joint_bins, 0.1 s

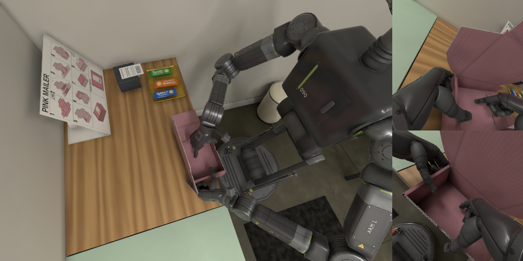R joints 36 25 -56 105 37 -83 46, 389 -40 843, -34 7 -94, 91 29 -30, 69, tips 16 -9 123, 15 106 124, 6 44 74, -10 40 66, -22 39 59. L joints 31 47 -65 100 40 -16 98, 451 75 856, 3 -91 -42, -95 -16 28, 67, tips 17 8 123, 15 -104 124, 6 -44 74, -10 -40 66, -22 -39 60. Torso joints 359. Base. Camera 561 226 1665, -17 -40 -90, -96 29 6

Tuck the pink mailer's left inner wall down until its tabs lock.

128 128 128 128 128 128 128 181 128 128 128 128 128 128 128 128 128 128 128 128 128 128 128 128 128 128 128 128 128 128 177 128 128 128 128 128 128 128 128 128 128 128 128 128 128 128 128 128 128 128
